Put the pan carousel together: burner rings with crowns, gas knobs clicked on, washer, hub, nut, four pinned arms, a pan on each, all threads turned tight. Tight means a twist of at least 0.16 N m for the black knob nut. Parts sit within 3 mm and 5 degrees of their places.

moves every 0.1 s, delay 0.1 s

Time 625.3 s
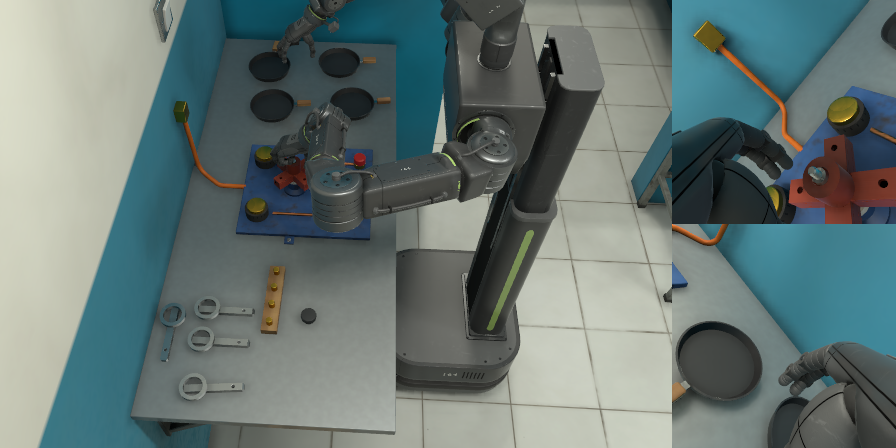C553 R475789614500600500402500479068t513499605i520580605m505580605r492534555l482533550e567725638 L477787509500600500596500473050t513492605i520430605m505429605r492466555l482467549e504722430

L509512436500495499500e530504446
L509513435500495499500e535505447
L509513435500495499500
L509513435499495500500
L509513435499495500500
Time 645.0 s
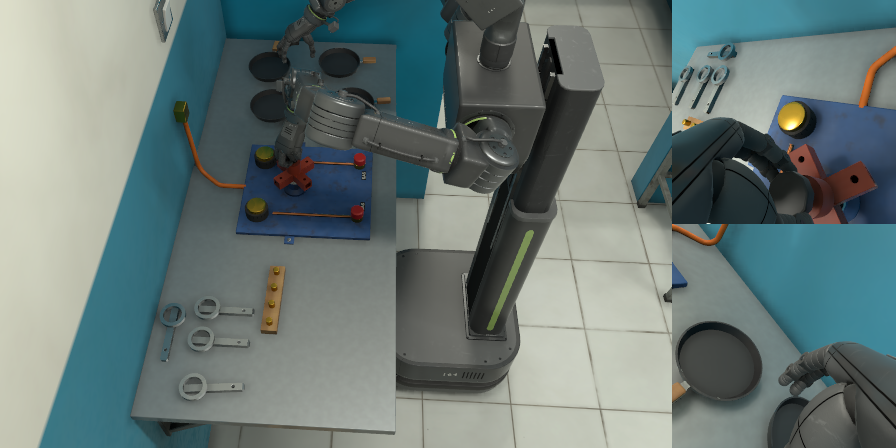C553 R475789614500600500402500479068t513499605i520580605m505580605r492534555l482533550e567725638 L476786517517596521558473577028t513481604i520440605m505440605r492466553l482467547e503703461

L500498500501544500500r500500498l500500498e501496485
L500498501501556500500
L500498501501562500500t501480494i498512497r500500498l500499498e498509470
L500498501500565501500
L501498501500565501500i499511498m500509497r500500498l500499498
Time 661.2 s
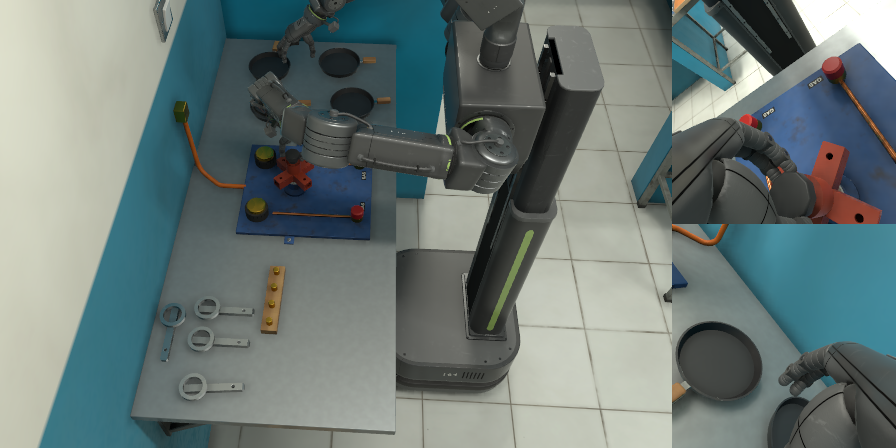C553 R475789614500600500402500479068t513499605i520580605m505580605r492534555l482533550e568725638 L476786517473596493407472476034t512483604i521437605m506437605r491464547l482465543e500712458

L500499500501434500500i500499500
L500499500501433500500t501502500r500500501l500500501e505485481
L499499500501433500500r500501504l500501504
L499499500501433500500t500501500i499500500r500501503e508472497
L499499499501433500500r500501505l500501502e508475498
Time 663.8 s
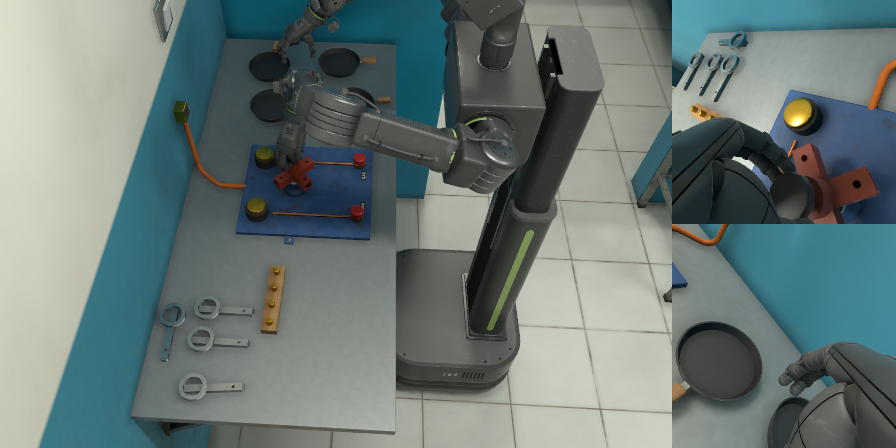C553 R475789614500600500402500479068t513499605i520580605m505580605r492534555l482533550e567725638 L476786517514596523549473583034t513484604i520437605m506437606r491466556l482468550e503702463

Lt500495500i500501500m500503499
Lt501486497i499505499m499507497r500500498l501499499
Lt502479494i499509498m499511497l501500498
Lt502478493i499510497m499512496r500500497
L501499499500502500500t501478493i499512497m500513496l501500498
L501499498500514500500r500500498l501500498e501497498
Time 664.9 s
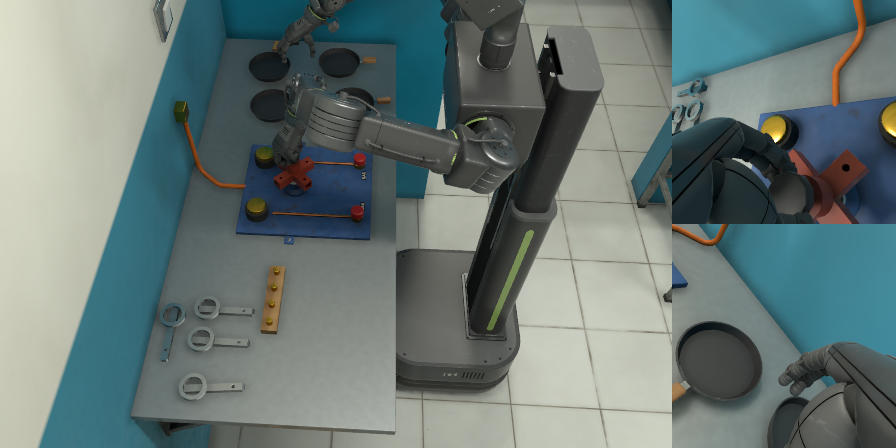C553 R475789614500600500402500479068t513499605i520580605m505580605r492534555l482533550e568725638 L476786517524596514582472551028t513481604i520440605m505440606r492467551l482467545e503702458

L500498501501567501500m499511496r500499498
L501498501500567501500t501481495i498509498m499510497
L501498501500567501500t500482495i498508498m500509497r500499499l500499499
L502498501501567500500t500484496m500508497r500499499e500515482
L502498501501566500500i499508498
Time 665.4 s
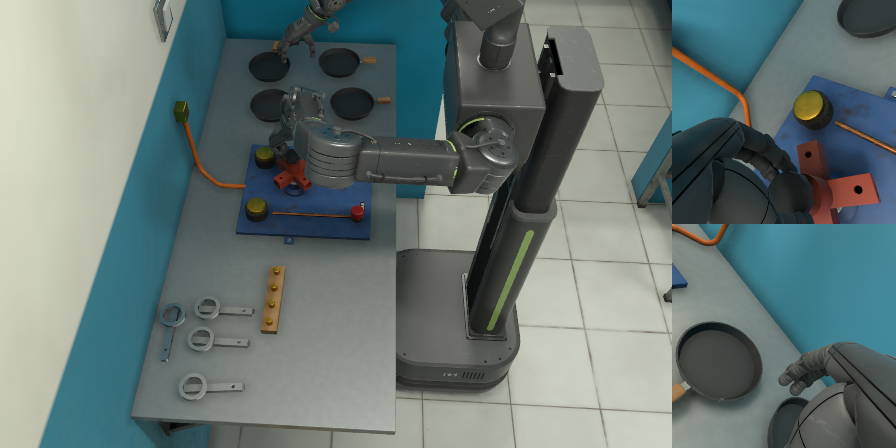C553 R475789614500600500402500479068t513499605i520580605m505580605r492534555l482533550e567725638 L476786517525596486585471455028t513481604i520440605m505441606r492466548l482466543e502710444

L502498500501566500500l500499500
L503498500501567500500t500483495i499509498m500509497r500499499
L503498500501567500500t500481495e496525504
L503499499501567500500t500479494i499511497m500511496
L503499499501567500500e495515519
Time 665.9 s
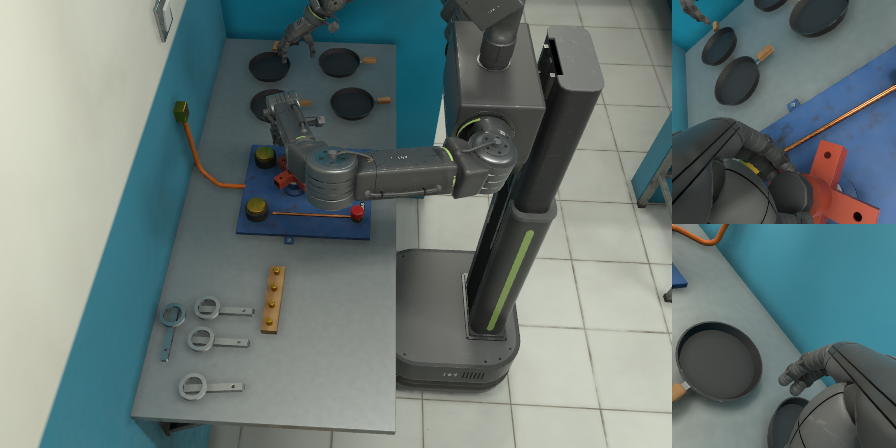C553 R475789614500600500402500479068t513499605i520580605m505580605r492534555l482533550e568725638 L476786517502596471506471404028t514481604i520440605m505441606r492464547l482465543e501719440

L504498499501568499500e495509525
L504498499501568499500e496496530
L503498498500568499500e498483535
L503498498500566499500e500474539
L503498498500558499500e502475535
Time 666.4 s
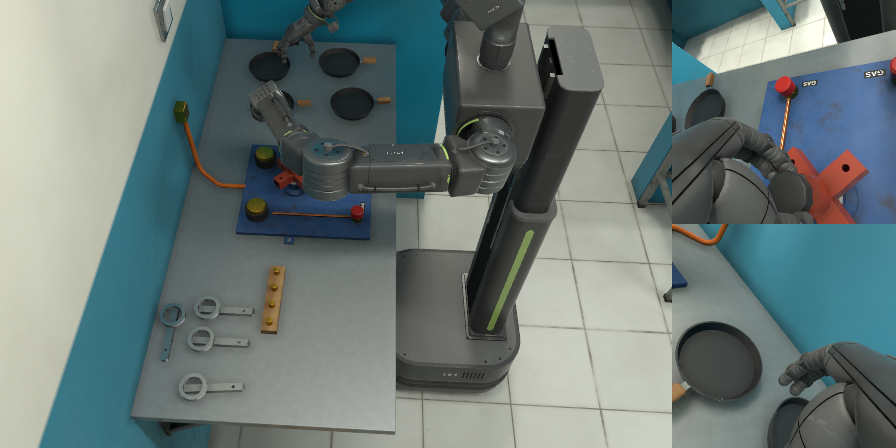C553 R475789613500600500402500479068t513499605i520580605m505580605r492534555l482533550e567725638 L476787517477596484420472447027t513480604i520440605m505441606r492464547l482465543e499721450

L503498498500547499500e502483528
L502498498500529500500
Lt499481494i499510498m500509496
L502498499499504500500
Lt499485496i499508498m500508497
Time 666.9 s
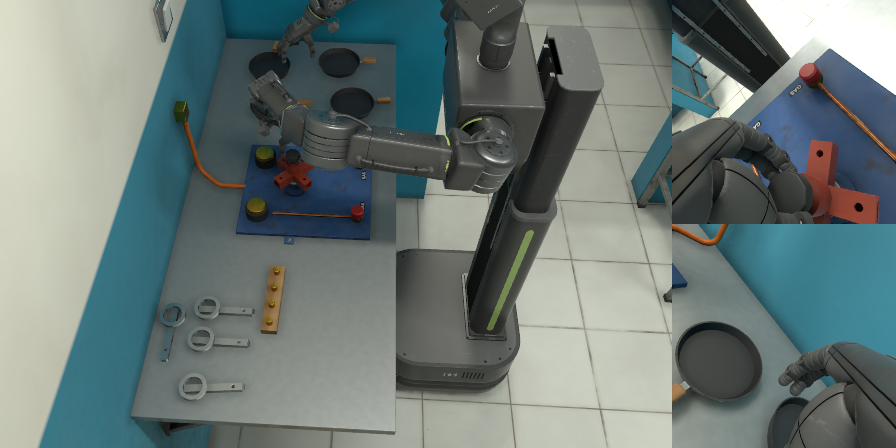C553 R475789614500600500402500479068t513499605i520580605m505580605r492534555l482533550e567725638 L475787517472596502404472504027t513480604i520440605m505441606r492464547l482465543e500714460

Lt500482495i498509498m500509497
Lt500486497i499507499m500507498
Lt500495499i500503499m500503499
L502498499500497500500t500501500i501500500m500499500
L502498500500486500500t500501500i500499500m500499500
L502498500500472500500t500501500i500498500m500498500e500499493
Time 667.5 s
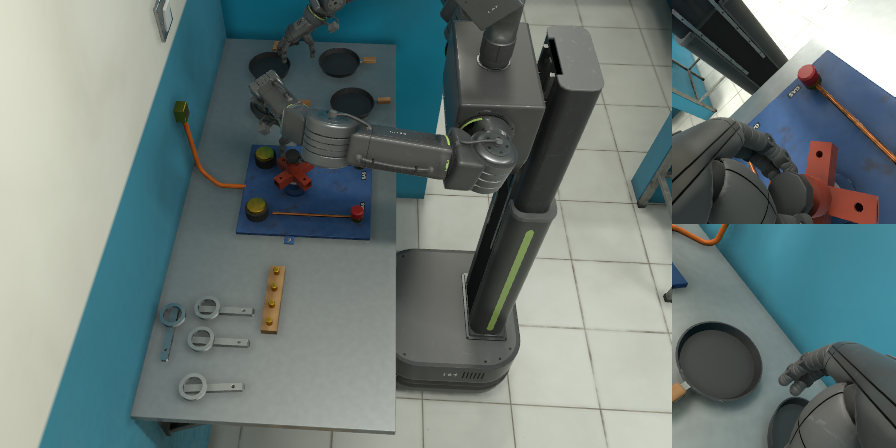C553 R475789614500600500402500479068t513499605i520580605m505580605r492534555l482533550e568725638 L476787517472596501404472504030t513482604i521439605m506440606r492464547l482465543e500714460

L501498500500455500500t500502500i499498500m500498500e501495488
L500499500501443500500t500503500i500496500m500496500
L500500500501437500500t500503500m500497499e501500474
L500499500501435500500i500498500r500501501l500501501
L500499500501434500500r500502503l500500502
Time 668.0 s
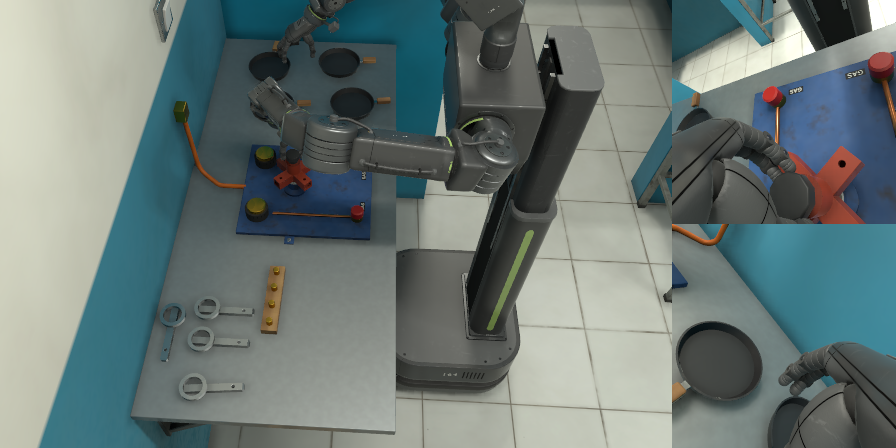C553 R475789614500600500402500479068t513499605i520580605m505580605r492534555l482533550e568725638 L476786517477596483423471443038t512485604i521435605m506435606r492464547l482465543e501712454

L499499501501434500500m499500500r500501505l500502504
L499499500501434500500r500501504l500501503
L499499499501434500500l501502503e509470502
L499499498501434500500r500500502l501501502e508475504
L500499498501434500500r500500502l501501502e505485504
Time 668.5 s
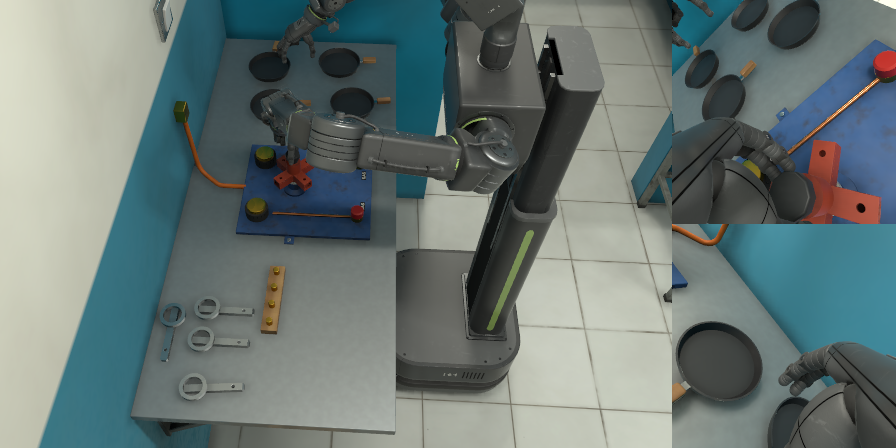C553 R475789614500600500402500479068t513499605i520580605m505580605r492534555l482533550e567725638 L476786517502596471509471405039t512486604i521434605m505435605r492466552l482467547e503702448

L500499498501433500500e501496502
L500499498501433501500r500500502l500500501e498506501
L499500498501433501500l500500501e495514502
L499499498500433501500e493519504
L499499498500433501500e491524508
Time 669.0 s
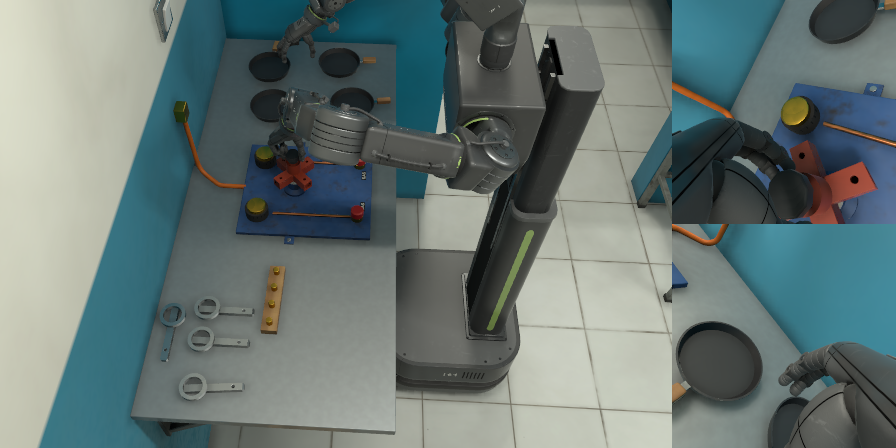C553 R475789614500600500402500479068t513499605i520580605m505580605r492534555l482533550e567725638 L476786517525596487586472458039t512486604i521434605m505435605r492466555l482468549e504700449

L500499497500433501500e494513517
L501500497500433501500e497504525
L503499497500435501500e501494531
L503499498500443500500e503491531
L503499498500454500500e504490527
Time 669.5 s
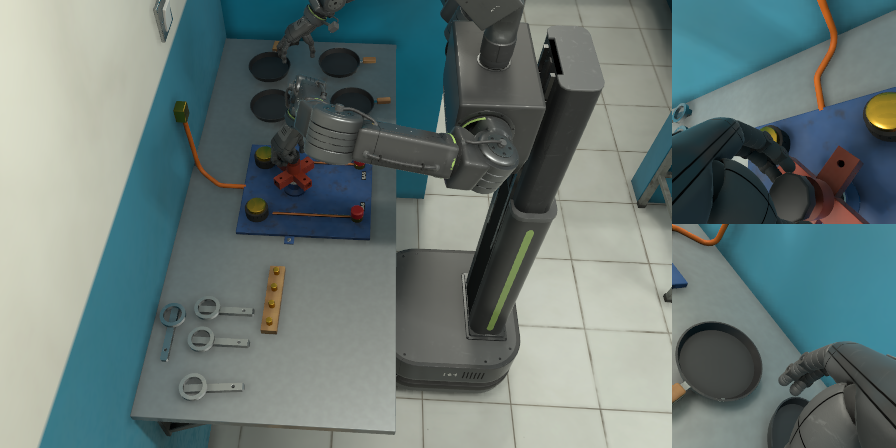C553 R475789614500600500402500479068t513499605i520580605m505580605r492534555l482533550e567725638 L476786517523596515581472552039t512486604i521434605m505435605r492466555l482468550e502704456

L502499498500471500500
L501499498
hold
hold
hold
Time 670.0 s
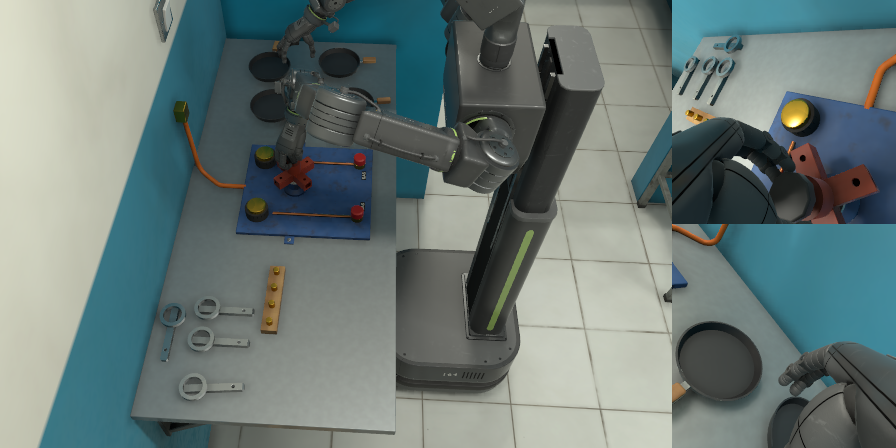C553 R475789614500600500402500479068t513499605i520580605m505580605r492534555l482533550e567725638 L476786517515596523552472581039t512487604i521434605m505435605r492466555l482468550e503702463

Lt500497500i499503500m500503500
Lt500495500i499505500m500505500
Lm500505500
Lt500496500i500505500m500505500
Lt501496499i500503499m500503499
Lt502482496i499508498m500508497r500500499l500499499
Lt503470490i498514496m500513495r500500497l501500498
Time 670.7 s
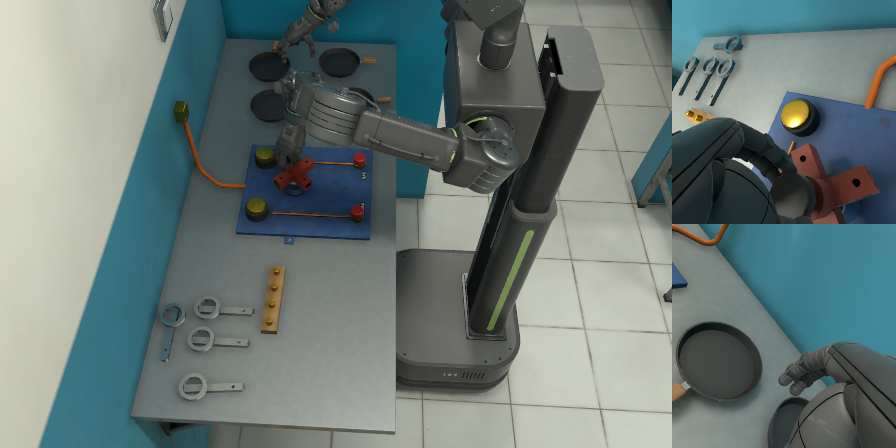C553 R475789614500600500402500479068t513499605i520580605m505580605r492534555l482533550e567725638 L476786517515596523552472581031t512483604i520439605m505439605r492466555l482468550e503702463

Lt503467488i498516496m500515494
L501499499500502500500t503468487i498517495m499517493l501500498
L500498498500513500500i499518495r500500498l500500498
L499498499500528500500r500500498l500500498e501496493
L499498499500545501500m500516494r500500498l500500498
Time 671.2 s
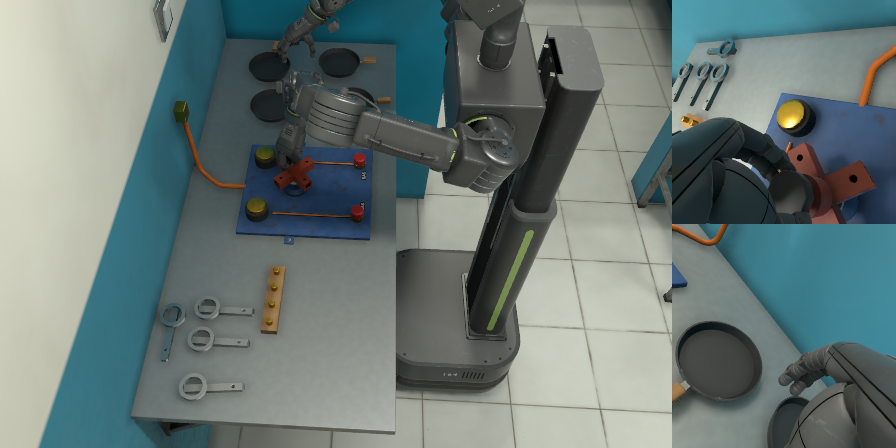C553 R475789614500600500402500479068t513499605i520580605m505580605r492534555l482533550e567725638 L476787517517596522559472576027t512480604i520440605m504441605r492466551l483467547e503702462

L499498500500557501500e499503477
L500498500500564501500r499500498l500499498e495517466
L499498501500566501500e495522463
L500498501500567501500
L500497501500567501500t504470488i497516495m500514494r500499499l500499499
